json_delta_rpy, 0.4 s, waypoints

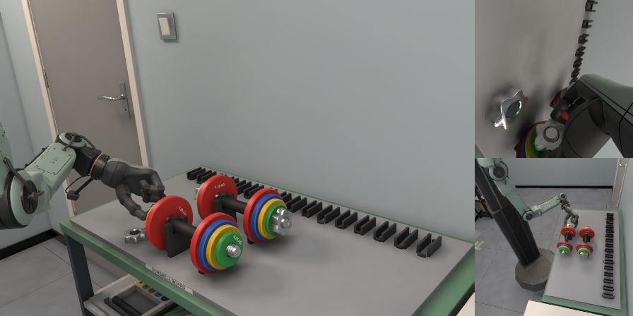R 328 321 81, 44 -76 -49, 78 59 -21, 38, tips 10 13 148, 21 85 150, 8 54 75, -14 52 67. Base. Camera 387 -695 554, 13 93 -33, 98 -17 -8

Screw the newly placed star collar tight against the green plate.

{"arm": {"position": {"x": 1.6, "y": -0.1, "z": -1.2}, "rotation": {"roll": 0.1, "pitch": -0.1, "yaw": 0.2}, "grip": 0.38, "thumb": {"thumb_x": 14.1, "thumb_y": 0.4, "thumb_z": 1.1}, "index": {"index_x": -1.2, "index_y": 13.4, "index_z": 0.1}, "middle": {"middle_x": 0.0, "middle_y": -1.1, "middle_z": 11.9}, "ring": {"ring_x": 0.1, "ring_y": -3.1, "ring_z": 10.5}}, "base": {"forward": -0.1, "left": 0.0, "turn_left": 0.0}}
